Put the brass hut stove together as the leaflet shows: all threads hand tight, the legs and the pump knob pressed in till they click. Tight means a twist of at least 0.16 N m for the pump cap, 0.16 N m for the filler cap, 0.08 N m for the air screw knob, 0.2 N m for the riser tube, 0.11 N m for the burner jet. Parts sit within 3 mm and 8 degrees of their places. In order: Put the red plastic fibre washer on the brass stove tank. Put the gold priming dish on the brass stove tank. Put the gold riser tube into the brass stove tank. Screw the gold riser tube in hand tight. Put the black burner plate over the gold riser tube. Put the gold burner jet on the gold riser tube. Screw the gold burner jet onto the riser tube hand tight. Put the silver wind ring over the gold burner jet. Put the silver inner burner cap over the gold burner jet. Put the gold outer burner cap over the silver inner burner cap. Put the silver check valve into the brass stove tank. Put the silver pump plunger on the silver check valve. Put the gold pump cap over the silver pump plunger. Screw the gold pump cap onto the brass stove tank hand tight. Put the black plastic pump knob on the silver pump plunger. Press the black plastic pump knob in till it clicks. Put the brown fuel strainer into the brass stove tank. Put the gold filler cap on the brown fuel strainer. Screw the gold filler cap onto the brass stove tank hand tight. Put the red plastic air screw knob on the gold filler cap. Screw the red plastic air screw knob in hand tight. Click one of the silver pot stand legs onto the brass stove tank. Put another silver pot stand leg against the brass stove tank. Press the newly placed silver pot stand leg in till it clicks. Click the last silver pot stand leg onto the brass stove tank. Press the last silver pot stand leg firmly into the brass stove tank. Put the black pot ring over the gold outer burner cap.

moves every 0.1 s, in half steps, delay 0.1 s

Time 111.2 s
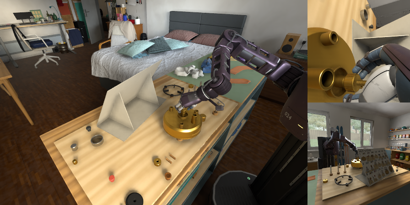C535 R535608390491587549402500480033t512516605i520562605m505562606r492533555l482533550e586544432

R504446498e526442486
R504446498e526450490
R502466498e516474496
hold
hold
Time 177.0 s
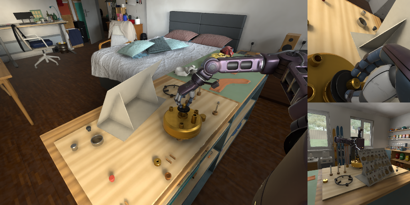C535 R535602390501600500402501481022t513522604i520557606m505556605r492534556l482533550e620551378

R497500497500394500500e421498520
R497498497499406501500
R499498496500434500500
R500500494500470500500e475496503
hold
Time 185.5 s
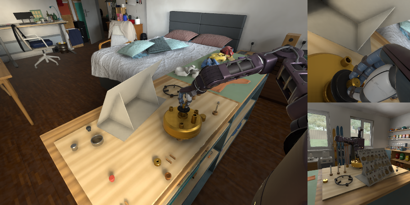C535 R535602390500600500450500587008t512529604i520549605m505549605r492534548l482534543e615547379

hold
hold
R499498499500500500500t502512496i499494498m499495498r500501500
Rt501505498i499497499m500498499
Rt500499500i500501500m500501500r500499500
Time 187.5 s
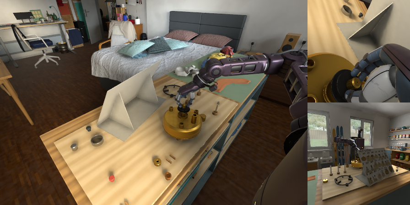C535 R535602390500600500401500514022t513522604i520556605m505557605r492533555l482533550e623550377

R499500499500398500500
R499500499500390500500
R497498497500396500500
R497498494500408500500e427500514
R500500494500440500500
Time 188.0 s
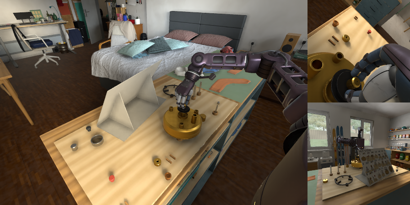C535 R535602390500600500436500423022t513522604i520556605m505557605r492533555l482533550e608552381

R500500497500474500500
hold
hold
R500498497
hold
Rt500504500i500496500m500495500
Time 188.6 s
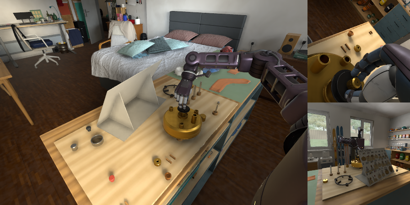C535 R535602390500600500452500413022t513522604i520556605m505557605r492533555l482533550e602552383

hold
Rt500504500i500496500m500495500
Rt500504500i500496500m500495500
Ri500496500m500495500
Rt500504500i500495500
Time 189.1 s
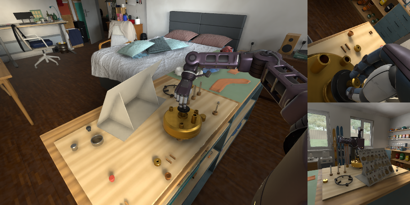C535 R535602390500600500452500413011t513527604i520551605m505551605r492533555l482533550e602552383

Rt500504499i499499500m500498499
Rt501510496i499497498m499496497r500501498l500500498
Rt501515494i498495497m499494496r500500497
Rt501513495i499494497l501500498
R499498496500508500500t501513496i499493498m500493497r500500498l501501498
R499496496500528500500t501512496r500500498e524492496
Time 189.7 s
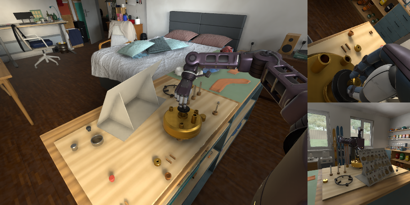C535 R535602390500600500451500413008t513529604i520550605m505549605r492534552l482533548e602552383

R499496496500554500500r500500498l500500498
R500498497501586499500r500500498l500500498
R500498497501606499500
R500498497501606501500r500501498l500500498e573492477
R500498497500598503500
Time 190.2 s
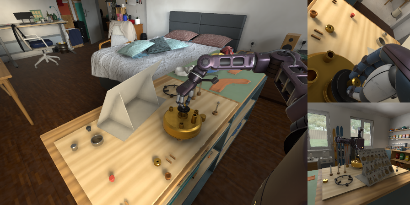C535 R535602390501600501407501463008t513529604i520549605m505549605r492534550l482534545e615551380

R500498497500594503500
R499498496499592501500
R497498497500590500500r500501499l500501499
R499498499500594500500
R499498499500598500500
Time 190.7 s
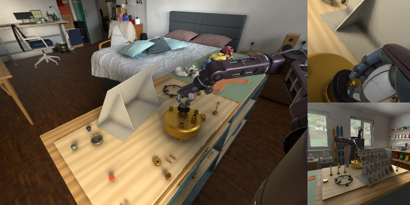C535 R535602390500600500408500538008t512529604i520549605m505549605r492535548l482534543e622549377

R499498499500594500500
R499498499500586500500
R499498499501554499500e455480509
R499498499501522499500
hold
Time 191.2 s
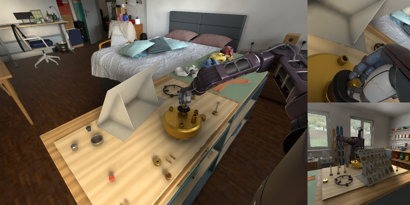C535 R535602390499600500458500591008t512529604i520549605m505549605r492535548l482535543e611545380

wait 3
Rt501508498i499497499m500496499
Rt500501500i500499500m500499500
Rt500498500i500502500m500502500
Rt500497500i500504500m500504500
Rt500496500i500505500m500505500
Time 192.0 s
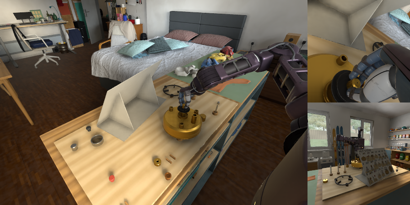C535 R535602390500600500460500592011t512526604i520550605m505550605r492535548l482535543e610544380

Rm500504500
Ri500503500m500503500r500500501l500500501
Rt501499500i500502500m500502500r500500503l500499504
Rt501499500r500499503
Ri500501500m500501500r500497503l500499502
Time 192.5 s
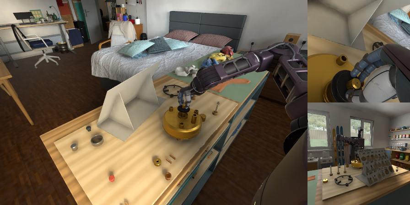C535 R535602390500600500460500592020t512523604i520555605m505556605r492535550l482534545e610544380

R500498497500488500500r500498503l501499503
R500498497500466500500r500499503
R500500497500440500500
R501500499499414499500l500500502
R501498499500400500500r500500501
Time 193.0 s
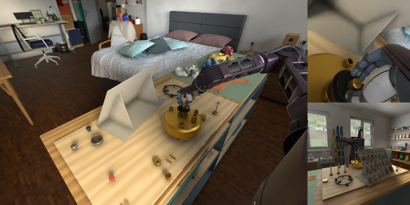C535 R535602390501600500433501574021t513523604i520556605m505557605r492533554l482533549e616546379

R499498499501402501500
R497498500501406501500r500501501
R497498500500410500500
R499498499499408501500
R499500499500404500500
